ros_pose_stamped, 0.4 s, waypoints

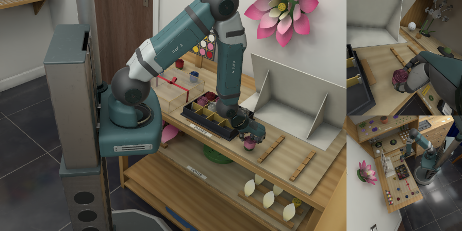R 511 65 58, 11 31 -94, 94 -33 0, 27, tips 15 18 124, 15 75 125, 6 44 71. Base. Camera 38 -822 859, 15 79 -59, 99 -15 5
pose: {position: {x: 0.5112, y: 0.0646, z: 0.0582}, orientation: {x: -0.803, y: -0.571, z: -0.138, w: 0.095}}
gripper: {position: 0.0268}
thumb: {thumb_x: 0.0150, thumb_y: 0.0177, thumb_z: 0.1243}
index: {index_x: 0.0151, index_y: 0.0750, index_z: 0.1250}
middle: {middle_x: 0.0063, middle_y: 0.0440, middle_z: 0.0707}
base: {forward: 0.0000, left: 0.0000, turn_left: 0.000}

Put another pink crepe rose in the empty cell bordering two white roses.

pose: {position: {x: 0.5112, y: 0.0657, z: 0.1078}, orientation: {x: -0.801, y: -0.574, z: -0.141, w: 0.094}}
gripper: {position: 0.0118}
thumb: {thumb_x: 0.0149, thumb_y: 0.0212, thumb_z: 0.1236}
index: {index_x: 0.0153, index_y: 0.0718, index_z: 0.1244}
middle: {middle_x: 0.0063, middle_y: 0.0440, middle_z: 0.0684}
